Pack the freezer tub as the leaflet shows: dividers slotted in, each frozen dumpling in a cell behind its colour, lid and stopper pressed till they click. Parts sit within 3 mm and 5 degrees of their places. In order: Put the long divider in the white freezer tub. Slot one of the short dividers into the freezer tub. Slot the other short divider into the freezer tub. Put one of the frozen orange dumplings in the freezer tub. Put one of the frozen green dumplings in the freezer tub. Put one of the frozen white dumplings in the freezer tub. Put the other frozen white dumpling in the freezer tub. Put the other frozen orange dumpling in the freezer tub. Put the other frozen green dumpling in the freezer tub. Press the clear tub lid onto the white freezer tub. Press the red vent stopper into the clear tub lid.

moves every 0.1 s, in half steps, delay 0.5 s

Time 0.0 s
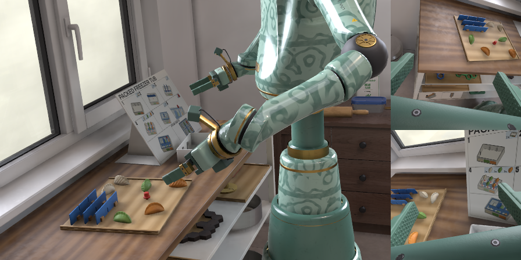C518 R487620734407534489492508599110e577560785 L485613535438553558559483579110e582560532

hold
B500500497
B499499489
B498499479
B498498469
B497497458
B496497448
B496497440
B496496433
B495496427
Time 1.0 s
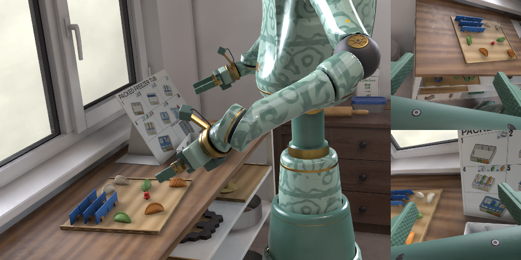C518 R492620740406534495497508600110e585560785 L479613540441553561563483576110e575560532

B494496424
B494495420
B494495417
B494495419
B494496420
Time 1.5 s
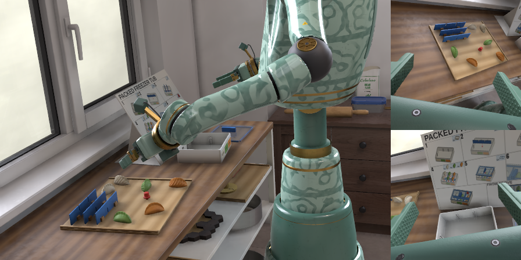C518 R515620758407534516520508598110e615560781 L457613567456553573579483559110e549560537

B495496423
B495496428
B495496433
B496496440
B497497449
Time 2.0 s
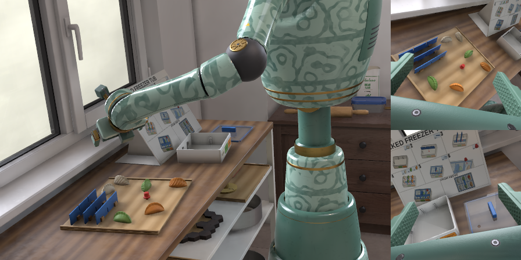C518 R550620774416534542547508588110e653560766 L439613608480553582593483534110e517560552

B497498459
B498498469
B499498479
B499499490
hold
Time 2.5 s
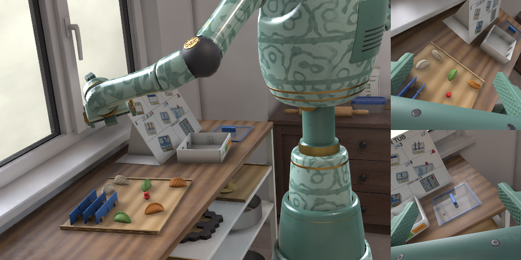C518 R580620778428534561567508574110e678560748 L433613643499553585598483511110e497560571

hold
hold
hold
hold
L496498499497496493460
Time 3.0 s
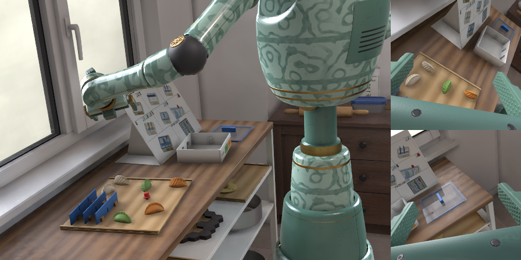C518 R589620778432534565571508570110e684560741 L433613653505553585598483505110e492560577

L491496496491490484460
L483492494484478470460
L475486492477466456460
L468482489470454444460
L462480485465442437500
